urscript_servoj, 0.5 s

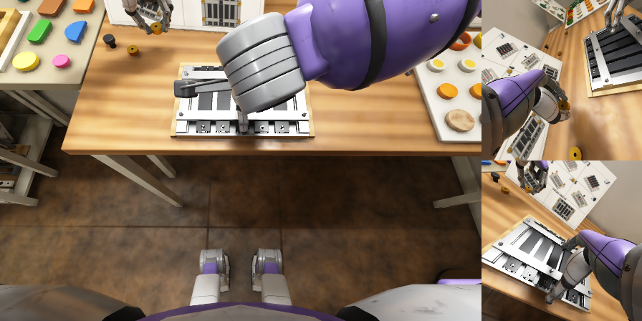R joints 116 24 -108 132 47 -91 116, 394 -8 77, 0 0 -100, 100 -3 0, 96, tips 15 -12 123, 24 106 124, 6 106 125, -10 40 66. L joints 113 43 -103 69 125 -52 -55, 602 194 78, 1 0 -100, -40 92 0, 19, tips 16 -29 124, 24 -62 125, 6 -64 125, -10 -43 56. Torso joints 454. Base. Head 0 69. Camera 132 0 433, 36 0 -93, 0 -100 0
servoj([2.0300, 0.4103, -1.8795, 2.3100, 0.8135, -1.5907, 2.0166]) # right
rq_move(0) # right
set_thumb([0.015, -0.012, 0.123]) # right
set_index([0.024, 0.106, 0.124]) # right
set_middle([0.006, 0.106, 0.125]) # right
set_ring([-0.010, 0.040, 0.066]) # right
servoj([1.9724, 0.7592, -1.7956, 1.1965, 2.1789, -0.9100, -0.9621]) # left
rq_move(204) # left
set_thumb([0.016, -0.029, 0.124]) # left
set_index([0.024, -0.062, 0.125]) # left
set_middle([0.006, -0.064, 0.125]) # left
set_ring([-0.010, -0.043, 0.056]) # left
set_torso([0.454])
set_base([0.000, 0.000, 0.0000])
set_head([-0.0010, 1.2003])

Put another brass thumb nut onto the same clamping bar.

servoj([2.0711, 0.4933, -1.8777, 2.2539, 0.8287, -1.4728, 1.8683]) # right
rq_move(78) # right
set_thumb([0.015, 0.010, 0.124]) # right
set_index([0.024, 0.088, 0.125]) # right
set_middle([0.006, 0.087, 0.125]) # right
set_ring([-0.010, 0.041, 0.065]) # right
servoj([1.9741, 0.7592, -1.7951, 1.1967, 2.1783, -0.9117, -0.9607]) # left
rq_move(243) # left
set_thumb([0.017, -0.043, 0.120]) # left
set_index([0.023, -0.056, 0.123]) # left
set_middle([0.006, -0.057, 0.123]) # left
